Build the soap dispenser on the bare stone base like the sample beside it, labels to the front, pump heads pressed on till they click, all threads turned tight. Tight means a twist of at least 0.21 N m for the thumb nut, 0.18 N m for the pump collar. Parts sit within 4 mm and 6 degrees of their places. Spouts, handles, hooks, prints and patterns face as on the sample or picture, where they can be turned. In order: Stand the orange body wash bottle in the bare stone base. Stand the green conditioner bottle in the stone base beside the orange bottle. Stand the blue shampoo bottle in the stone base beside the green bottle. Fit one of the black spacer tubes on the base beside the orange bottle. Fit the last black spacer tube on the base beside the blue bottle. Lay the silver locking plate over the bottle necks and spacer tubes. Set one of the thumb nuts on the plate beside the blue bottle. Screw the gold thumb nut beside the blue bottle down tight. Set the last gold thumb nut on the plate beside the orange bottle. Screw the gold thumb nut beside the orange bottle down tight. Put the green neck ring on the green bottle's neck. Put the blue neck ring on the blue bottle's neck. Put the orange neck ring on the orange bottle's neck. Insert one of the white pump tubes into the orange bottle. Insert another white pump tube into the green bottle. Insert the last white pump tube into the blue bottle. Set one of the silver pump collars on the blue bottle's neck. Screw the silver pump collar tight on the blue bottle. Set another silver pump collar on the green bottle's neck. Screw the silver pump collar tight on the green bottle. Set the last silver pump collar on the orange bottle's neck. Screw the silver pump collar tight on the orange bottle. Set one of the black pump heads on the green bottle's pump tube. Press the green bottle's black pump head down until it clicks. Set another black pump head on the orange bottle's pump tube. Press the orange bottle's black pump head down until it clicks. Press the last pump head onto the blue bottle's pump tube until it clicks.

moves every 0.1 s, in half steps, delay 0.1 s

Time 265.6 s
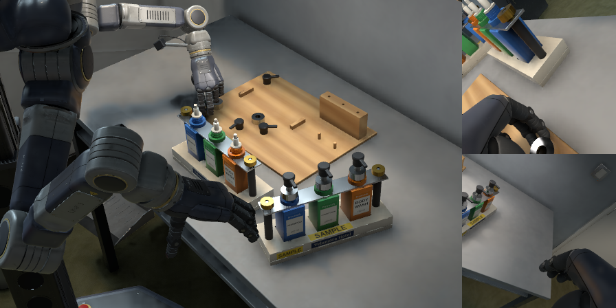C539 R477693442500600500592500540096t515488623i521606624m504606625r487607622l472604602e407697447 L458781652500600500474500597027t515476624i524434626m506434625r490460561l479461555e385712657

L499408494
L499398484500498500500t502482496r500499497l500499498e483482517
L497402466499496502500e484486513
L497412444499494502500e486496503
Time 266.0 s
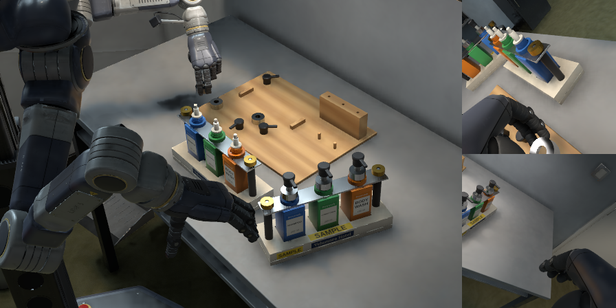C539 R477693442500600500592500540096t515488623i521606624m504606625r487607622l472604602e407697447 L458761650501600501473500596027t515477624i524434626m506434625r490460558l479460553e380708660

L501428425500492500500r500499499l500499499e490504493
L501442411500492500500
L500452405500492500500
L500456402498490499500r499499499l500499499
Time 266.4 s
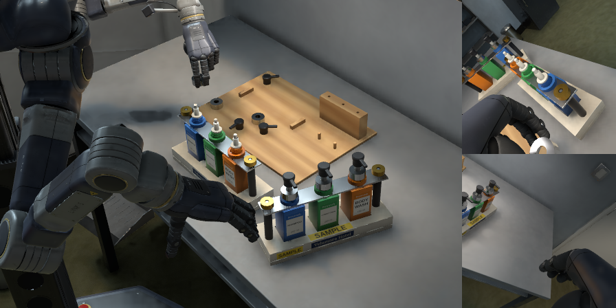C539 R477693441500600500592500540096t515488623i521606624m504606625r487607622l472604602e407697447 L458746633500600501467499595027t514477624i524434626m506434625r490459557l478459552e378709659

L500458402498490499500
L500458402499490502500
L498460404499490502500
L499478421498492499500
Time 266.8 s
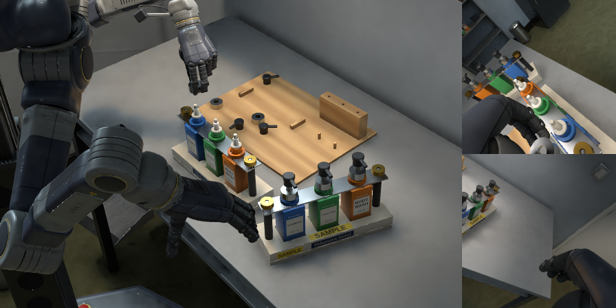C539 R477693441500600500592500540096t515488623i521606624m504606625r487607622l472604602e407697447 L458737611500600501460499592027t514477624i524434626m506434625r490458556l478458551e382713655

L500506451e508510488
L498518479500498500500
L496512495500498500500
hold
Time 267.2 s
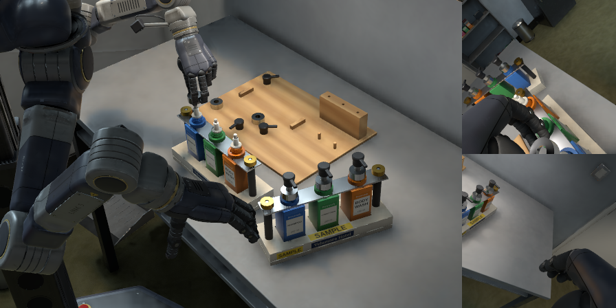C539 R477693441500600500592500540096t515488623i521606624m504606625r487607622l472604602e407697447 L458738601500600501457499590027t514477624i524434626m506434625r490458556l478458551e385715653

hold
hold
L498504503
L498510503
L498514503m500507498r500499500
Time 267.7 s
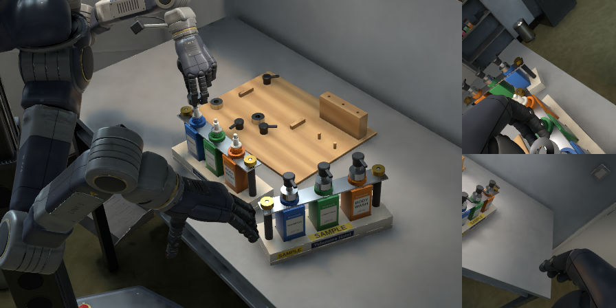C539 R477693441500600500592500540096t515488623i521606624m504606625r487607622l472604602e407697447 L458739601500600501457500590027t514477624i524434626m506434625r490458556l478458551e384715652

L496520502
L497532501
L497540501
L497536501
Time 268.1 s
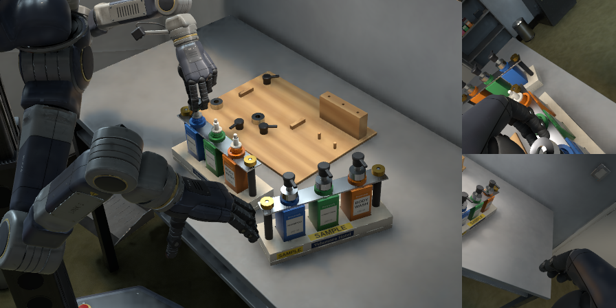C539 R477693441500600500592500540096t515488623i521606624m504606625r487607622l472604602e407697447 L458745601500600500457500590027t514477624i524434626m506434625r490457556l478458551e381716651

L499524502
L499512502
hold
hold
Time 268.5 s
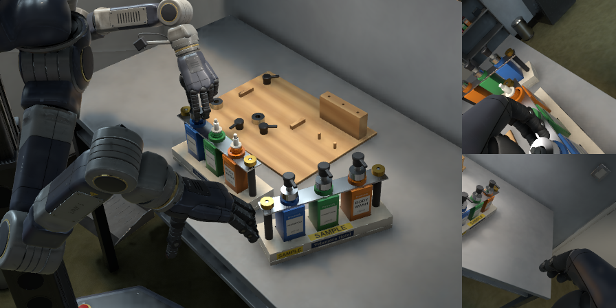C539 R477693441500600500592500540096t515488623i521606624m504606625r487607622l472604602e407697447 L459749601500600500457500590027t514476624i524434626m506434625r490457556l478458551e380716650

hold
L496502502500538500500
L495502504500578500500
L498502503500592500500
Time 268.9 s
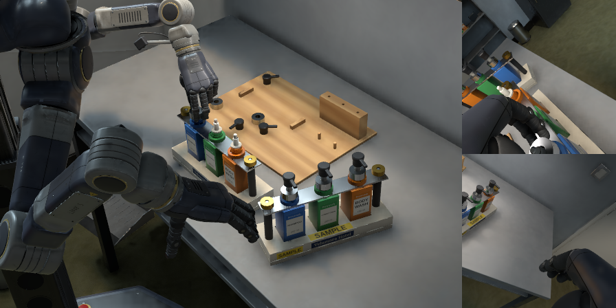C539 R477693441500600500592500540096t515488623i521606624m504606625r487607622l472604602e407697447 L458749601501600500476500597027t514476624i524434626m506434625r490457556l478458551e388714655

L498502503500592500500
L498502503500592500500
L498500503500594500500
L498500503500594500500
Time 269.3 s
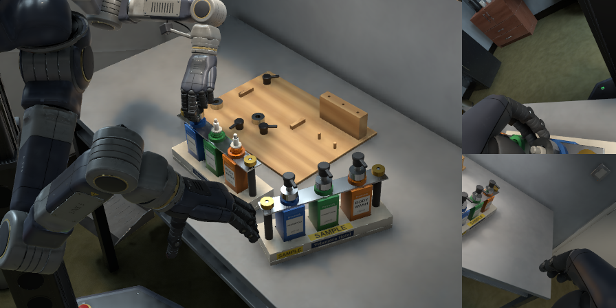C539 R478693441500600500592500540096t515488623i521606624m504606625r487607622l472604602e407697447 L458749601501600500535500594027t515476624i524434626m506434625r490457556l478458551e405708661

L499502502500592500500e602452497
L499502502500592500500e606434498
L499500502500594500500t501486497i499508498m500505498e608414495
L499500502500594500500t500495499i500503499m500502499e603410481
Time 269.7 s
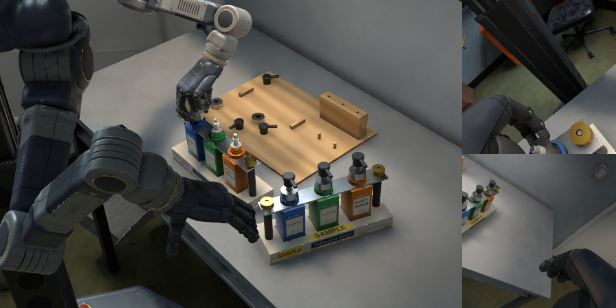C539 R477693441500600500592500540096t515488623i521606624m504606625r487607622l472604602e407698447 L458749601500600499587500549027t515476624i524434626m506434625r490457556l478458551e427697661

L499502502500586500500t500501500i500499500m500499500e587424470
L497500501500550500500t500502500i500498500m500498500e551452479
L497500501500508500500t500503500i500497500m500497500
L498500503500460500500t500504500i500496500m500496500e478502521
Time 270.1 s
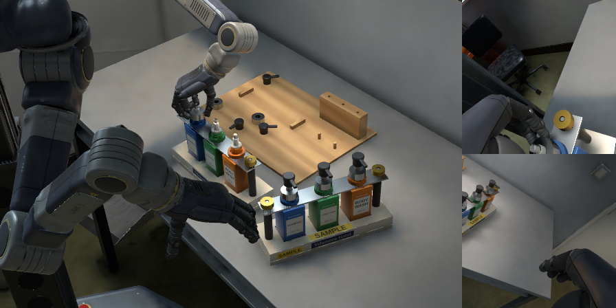C539 R478694441500600500592500540096t515488623i521606624m504606625r487607622l472604602e407698447 L458749601500600500600500493032t515479624i524432626m506432625r490457556l478458551e444681657

L498498503500420500500t500504500i499493500m500494500r500501502l501502504
L498498503500402500500t500501500i499495500r500502506l500501503e426524551
L496498502500398500500r500501504l501502506e408538548
L497498501500398500500l500501503
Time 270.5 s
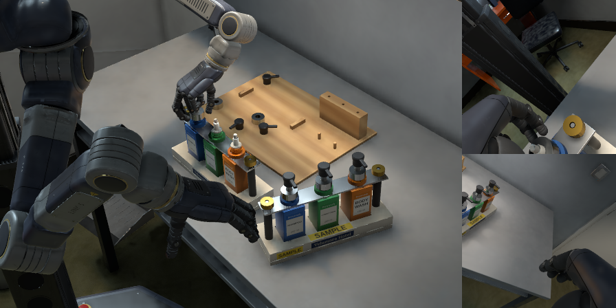C539 R477693442500600500592500540096t515488623i521606624m504606625r487607622l472604602e406698447 L458749602500600500586500551041t515482624i524425626m506426625r490459560l478460554e429686667

L497498501501398498500t500499500m501500500r500500502l500500503
L497498501501398498500i500501499l500500502e389528527
L497500501500398500500t500496500i500506499m500504500r500501505l501501503
L497500501500398500500t500495500i500506500m500505500l501501502
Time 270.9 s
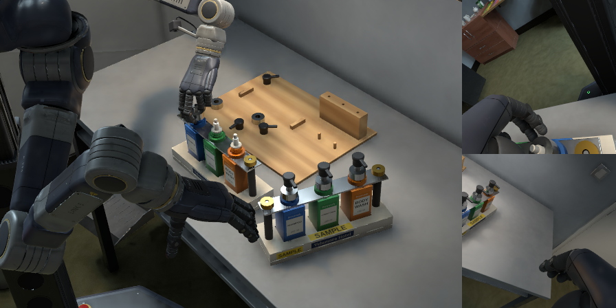C539 R477693441500600500592500540096t515488623i521606624m504606625r487607622l472604602e407698447 L458749602500600501534499594040t515481624i523426626m506426625r490459562l478460558e411692672

L497498501498406499500t500495500m500505500
L498496499498444499500t500496500i500504500m500505500e440510495
L498498499500490500500t500501500m500501500
L499502502502542501500t501494499i500503499m500503499r500500499
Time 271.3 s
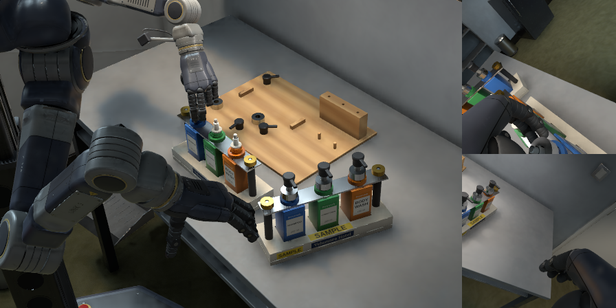C539 R477693441500600500592500540096t515488623i521606624m504606625r487607622l472604602e407697447 L458749602501600500472500596031t515477625i524431626m506430626r490460566l479461560e391697672

L499502502500580500500t501486497i499505499m500506498r500500497l501500498
L501500503500598500500t501481495i499507498m500508497
L499500502500602500500i499508498r500500497l501500497
L497500501500602500500i499510498m500509497r500500497e615470478
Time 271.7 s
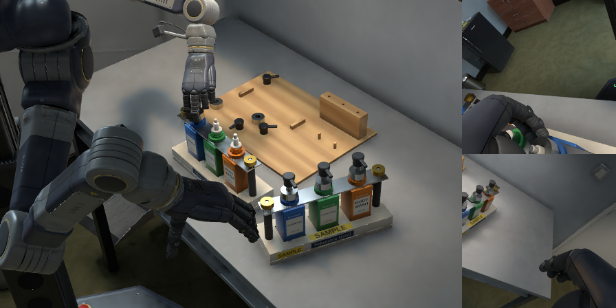C539 R478693442500600500592500540096t515488623i521606624m504606625r487607622l472604602e407697447 L458749602500600501522499598028t516475624i524432625m506431625r490460564l479461558e407693673

L497498501500602500500r500500497l501500497
L497498501500602500500r500500497e603468460
L497500501500602500500t500487497i499507498m500507498l500500499
L497500501500602500500t500495499i500502499m500502499r500500501l500500501e585470447
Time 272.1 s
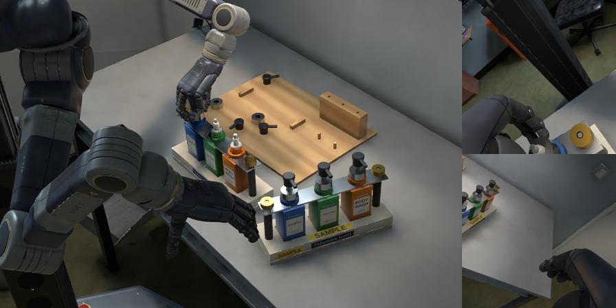C539 R477693441500600500592500540096t515488623i521606624m504606625r487607622l472604602e407698447 L458749602500600500584500554027t516475624i524433626m507432625r490460560l480461555e430686666

L497500501500596500500t500501500i500499500m500499500
L497500501500558500500t500502500i500498500m500497500
L497498501500510500500t500503500i500496500m500496500
L498500503500458500500t500503500i500496500m500496500e475508522
